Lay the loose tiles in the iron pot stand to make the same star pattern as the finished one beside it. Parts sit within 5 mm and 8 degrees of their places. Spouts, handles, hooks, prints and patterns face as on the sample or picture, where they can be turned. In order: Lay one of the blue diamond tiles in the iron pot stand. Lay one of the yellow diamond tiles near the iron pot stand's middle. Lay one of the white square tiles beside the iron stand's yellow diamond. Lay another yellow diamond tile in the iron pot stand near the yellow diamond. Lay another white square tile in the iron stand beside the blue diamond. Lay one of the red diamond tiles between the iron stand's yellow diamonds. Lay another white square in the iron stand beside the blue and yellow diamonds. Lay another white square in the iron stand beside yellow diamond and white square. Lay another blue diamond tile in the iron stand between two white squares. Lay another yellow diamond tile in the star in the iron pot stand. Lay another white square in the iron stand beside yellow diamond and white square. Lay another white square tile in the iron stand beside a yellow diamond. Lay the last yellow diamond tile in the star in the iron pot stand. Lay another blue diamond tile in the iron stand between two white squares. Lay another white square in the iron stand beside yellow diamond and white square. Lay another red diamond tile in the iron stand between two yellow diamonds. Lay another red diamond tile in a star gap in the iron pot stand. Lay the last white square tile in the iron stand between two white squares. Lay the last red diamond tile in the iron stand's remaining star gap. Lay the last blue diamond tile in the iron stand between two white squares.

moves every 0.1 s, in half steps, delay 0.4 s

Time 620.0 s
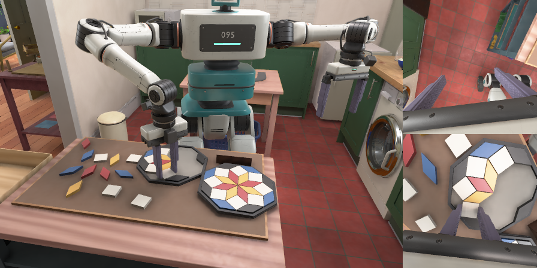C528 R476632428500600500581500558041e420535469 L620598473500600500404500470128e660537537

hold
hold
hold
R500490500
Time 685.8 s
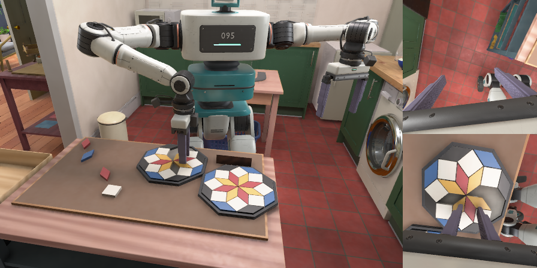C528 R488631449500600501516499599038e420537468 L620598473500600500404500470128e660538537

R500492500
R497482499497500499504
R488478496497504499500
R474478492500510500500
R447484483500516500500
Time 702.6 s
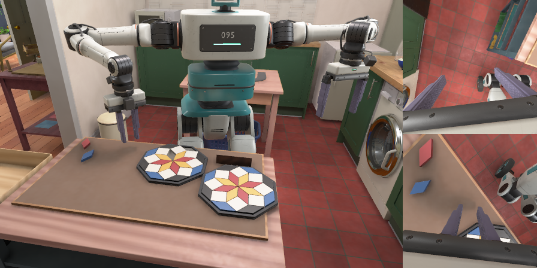C528 R432625471501600500583499556038e385549533 L620598473499600500404499470128e660538537

R411512512
R433514509
R452512506
R472506503
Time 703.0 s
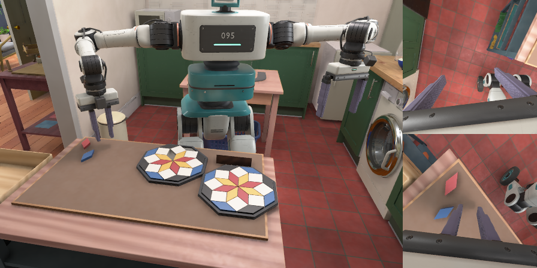C528 R408626475501600500583500555038e387553548 L620598473499600500404499470128e660537537

R485504502
hold
hold
hold
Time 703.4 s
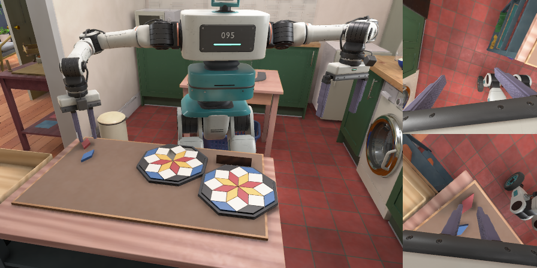C528 R395629477501600500583500555038e388554551 L620598473500600500404500470128e660537537

R499508498500502500500
R499518498
R500520500
R500514500
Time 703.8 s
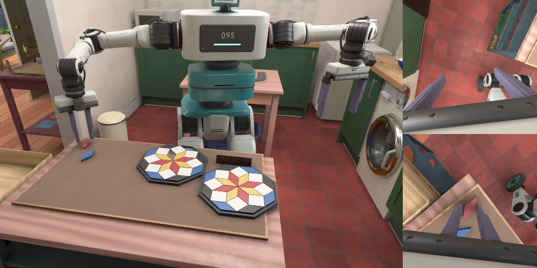C528 R394629477500600500583500555038e388554552 L620598473500600500404500470128e660537537

R500506500
R502502499
hold
R500500500500500500485
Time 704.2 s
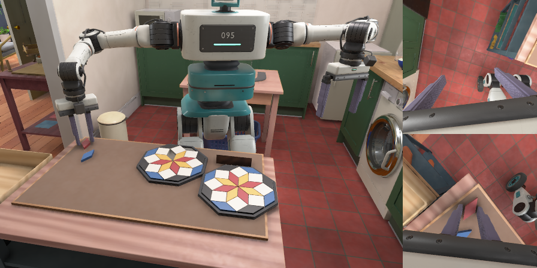C528 R394632477500600500584500555038e388553551 L620598473500600500404500470128e660537537

R500500500
hold
hold
hold
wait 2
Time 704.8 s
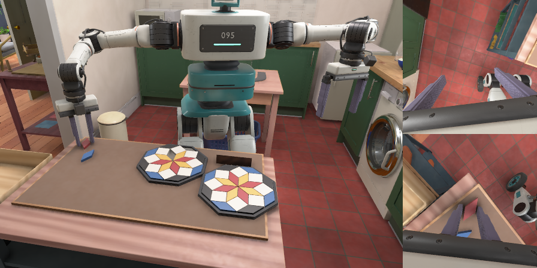C528 R394633476500600500584500555038e388553551 L620598473500600500404500470128e660537537

hold
R500490500
R503478501e501504502
R512472497e501506497
R526472493e499502494
R551476487e495494477
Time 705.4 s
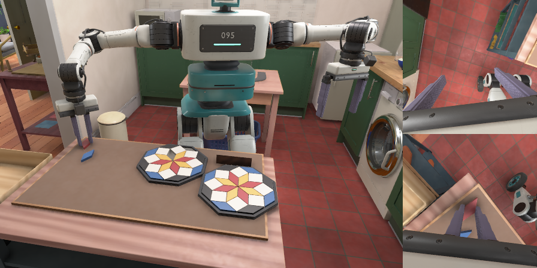C528 R394632476500600500584500555028e388553551 L620598473500600500404500470128e660537537

R576484482e492494465
R591494477502498499500
R599498474
R603500477
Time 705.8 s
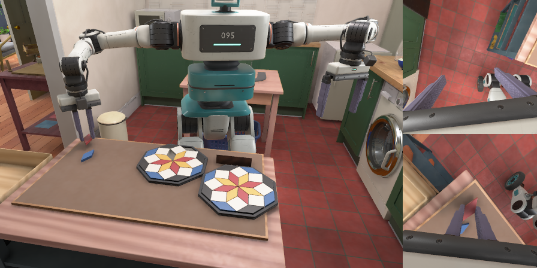C528 R400626475500600499584500555028e387553549 L620598473500600500404500470128e660538537

R603500477
R602500475499498498500
R602500475
R602500475
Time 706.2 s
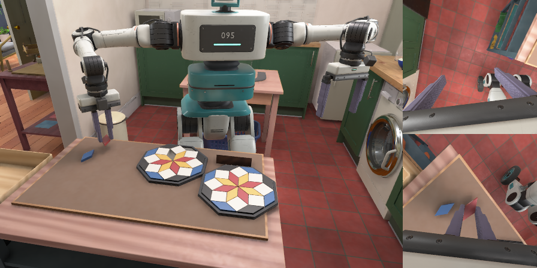C528 R421625470500600500583500555028e385549535 L620598473500600500404500470128e660537537

R602500475e534466390
R602502475
R599502474499498498500
R594506477
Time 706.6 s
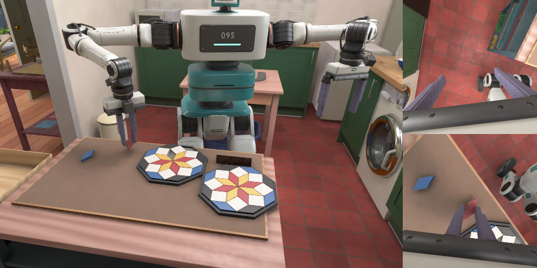C528 R444625464500600500583500556028e388543512 L620598473500600500404500471128e660537537

R583508479
R562508483e547492443
R542508488e535490462
R526506493e520496479
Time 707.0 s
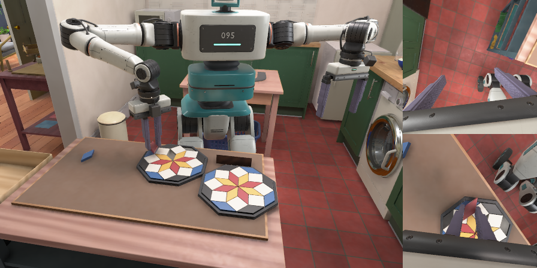C528 R465626459500600500582500557028e400537488 L620598473500600500404500471128e660537537

R514502496e508502490
hold
hold
hold
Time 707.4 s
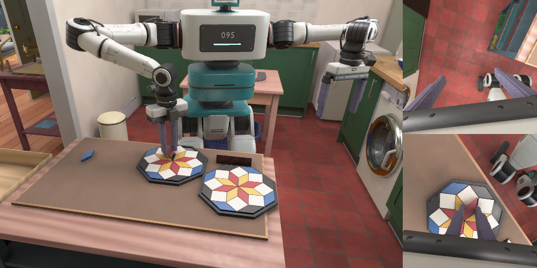C528 R476628456500600500582500557028e408536478 L620598473500600500404500470128e660537537

R500502500500498500500
R498504501
R498504501
R500504500
R500506500
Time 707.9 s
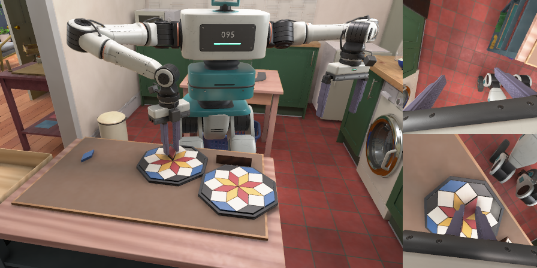C528 R477628456500600500582500557028e409536478 L620598473500600500404500471128e660537537

R500506500
R500506500
R500506500
R500504500
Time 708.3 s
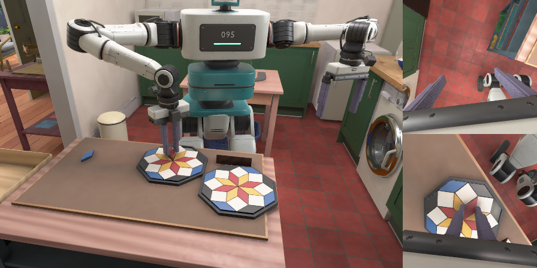C528 R476629456500600500582500558028e409537478 L620598473500600500404500470128e660537537

R500504500500500500510
R500502500500500500506
hold
hold
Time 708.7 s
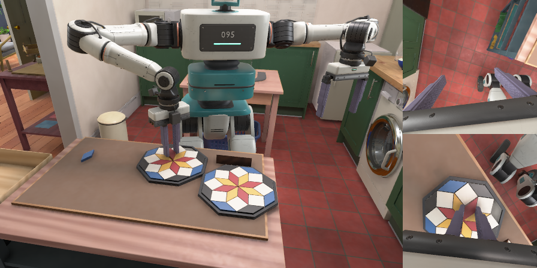C528 R476630456500600500582500558028e409537477 L620598473500600500404500470128e660537537

hold
hold
hold
hold
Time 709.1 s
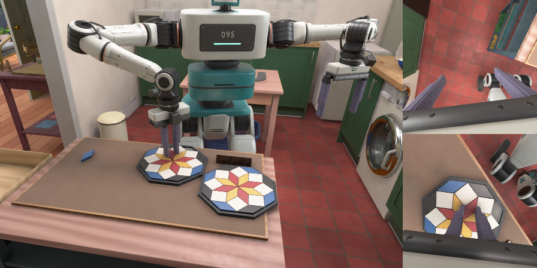C528 R476631456500600500582500558033e409537477 L620598473500600500404500470128e660537537

R500492500501500502500
R497482499501500502504
R487478498500502500500
R472478501500506500500
R446482500500512500500
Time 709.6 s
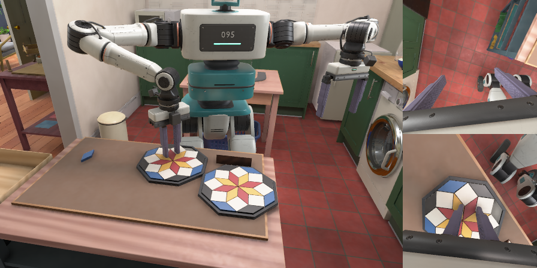C528 R476630456500600500582500558034e409537477 L620598473500600500404500470128e660537537

R423488500500516500500
R406494499500518500500
R398498499500518500500
R397502500501520502500
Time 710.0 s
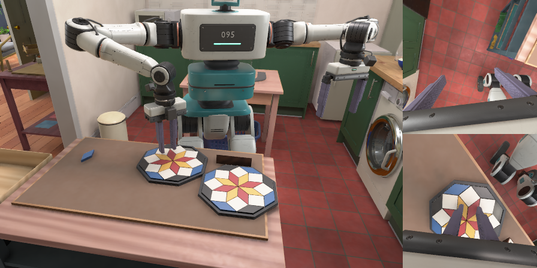C528 R470626456500600500584500554038e403536483 L620598473499600500404499471128e660537537

R394502499501520502500
R396500498501518502500
R397500500501518502500
R396502498500518500500
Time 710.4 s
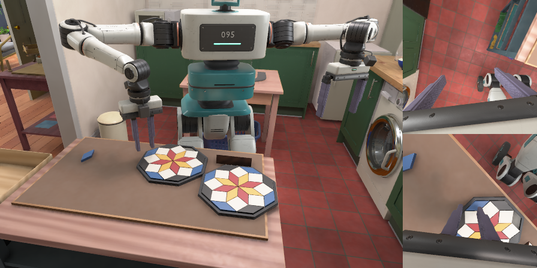C528 R448625456500600500591500541038e392540502 L620598473499600500404499470128e660537537

R397508500498518501500e489522558
R404512500499518503500e493518546
R415512498501516502500e497512530
R435510498501514502500e500506519
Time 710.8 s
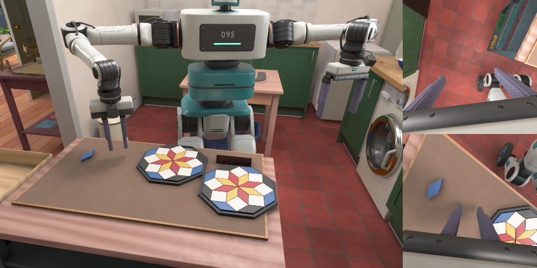C528 R425625456501600501596499528038e386544519 L620598473499600500404499470128e660537537

R455512499499512503500
R474508500
R487504498500502500500
R494502499
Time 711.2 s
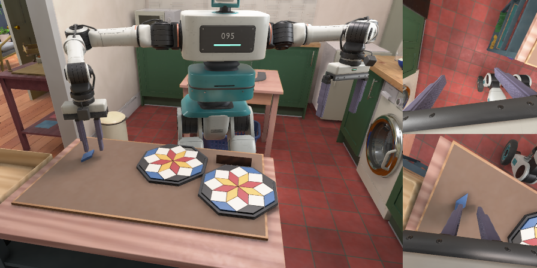C528 R407628456501600501599499516038e385547526 L620598473500600500404499470128e660538537

hold
hold
hold
R501510502
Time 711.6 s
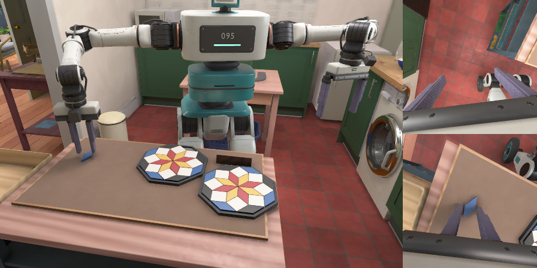C528 R403629456501600501599499513038e385547527 L620598473500600500404500470128e660538537

R503518501
R503518501500502500500
R500514500
hold
hold
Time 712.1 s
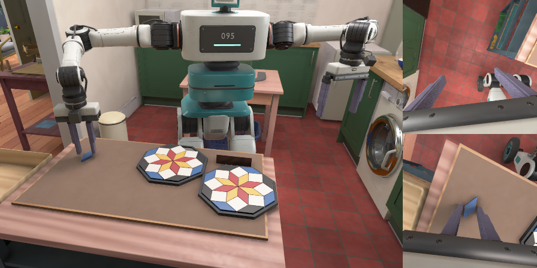C528 R403631456500600501599500513038e385547527 L620598473500600500404500471128e660538537

R500500500500500500485
hold
hold
hold
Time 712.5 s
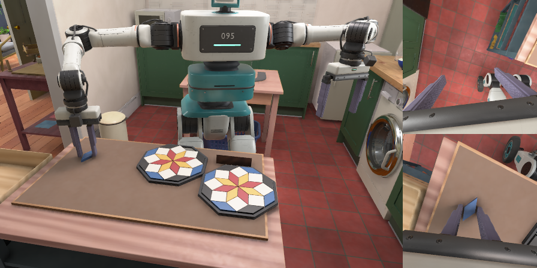C528 R403633456500600501599500512038e385547526 L620598473500600500404500471128e660538537

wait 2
R500490500498500501500
R502478499498498501500
R512472500500492500500
R525470503500486500500
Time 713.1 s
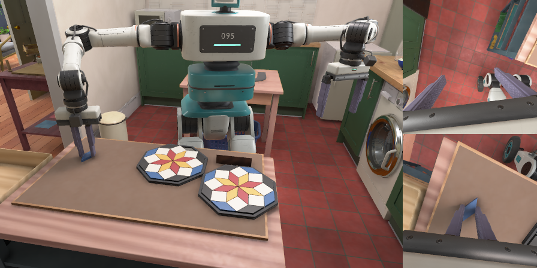C528 R403633456500600501599500512028e385547526 L620598473500600500404500470128e660538537

R549476507500476500500
R571486508500468500500
R586494510501464502500
R593498511502462499500
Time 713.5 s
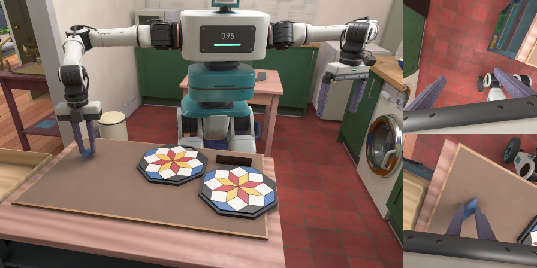C528 R406627456500600500598500517028e385547528 L620598473500600500404500470128e660538537

R594500512501462497500
R594500512501462497500e509484450
R596500514500464500500e513478438 Le498494501
R597500513500464500500e521474431
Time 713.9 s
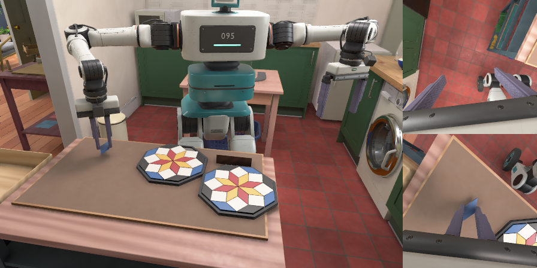C528 R424625458499600500590501543028e386545522 L620598473500600500404500470128e660538537

R596500511501462497500
R596500511501462497500
R594500512502464499500
R594500512500464500500
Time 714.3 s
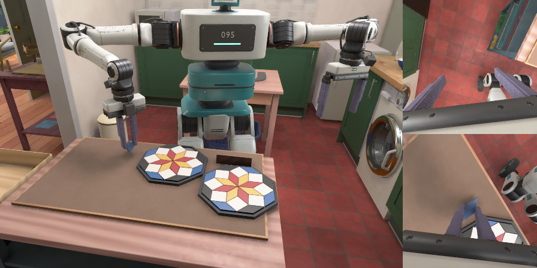C528 R445625461499600500575501566028e389541508 L620598473500600500404500470128e660537537

R596502511499464498500e563482415
R594504512501464497500e572484418
R586506510501462497500
R576508510499464498500
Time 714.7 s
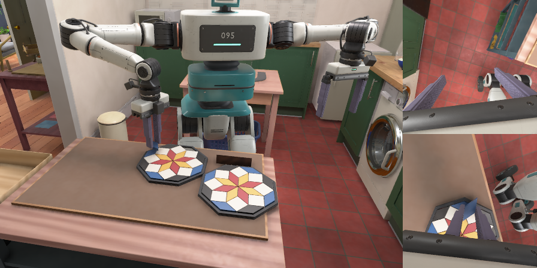C528 R466625464499600500553501585028e399537489 L620598473500600500404500470128e660537537

R561508507499470498500
R543508504502478499500
R524506501502488499500
R511502503499494498500
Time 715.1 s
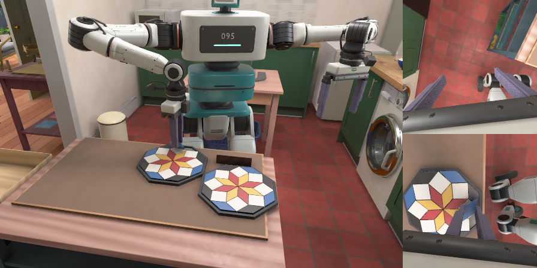C528 R485627466499600500527501596028e414535473 L620598473500600500404500470128e660538537

hold
R500500500
hold
hold
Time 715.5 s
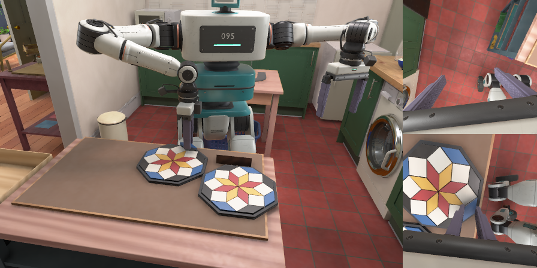C528 R491628467500600500516500599028e420536469 L620598473500600500404500471128e660538537

hold
R500502500
R502504499
R500506500
R500506500
R500506500
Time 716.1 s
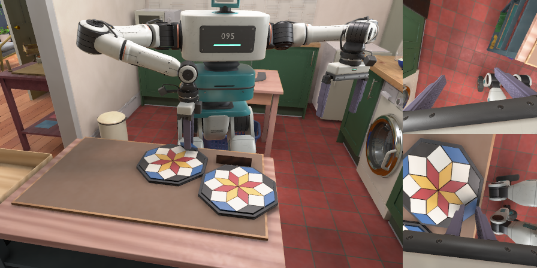C528 R491628467500600500516500599028e420536469 L620598473500600500404500470128e660538537

R500506500
R500506500
R500504500
R500502500500500500510
